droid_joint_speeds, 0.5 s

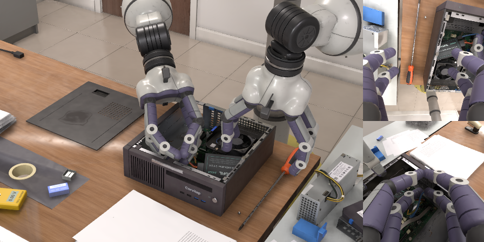R joints 74 -4 -79 43 82 -31 82, 1026 254 94, 50 66 -56, 76 -64 -9, 0, tips 29 -9 235, 29 10 236, -29 13 236, -29 -13 237. L joints 81 31 -68 53 -101 99 -56, 912 428 128, -3 -10 -99, 24 -97 9, 146, tips 30 86 235, 29 -86 234, -29 -86 235, -29 86 234. Torso joints 590. Camera 1924 924 930, -67 -50 -55, -61 79 2

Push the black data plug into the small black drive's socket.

[-0.06, -0.03, 0.26, -0.17, 0.35, -0.13, -0.60, 1.00, 0.000, 0.000, 0.000, 0.000, 0.000, 0.000, 0.000, 0.000, 0.000, 0.000, 0.000, 0.000, 0.00, 0.00, 0.00, 0.00, 0.00, 0.00, 0.00, 0.28, 0.000, 0.000, 0.000, 0.000, 0.000, 0.000, 0.000, 0.000, 0.000, 0.000, 0.000, 0.000, 0.000]
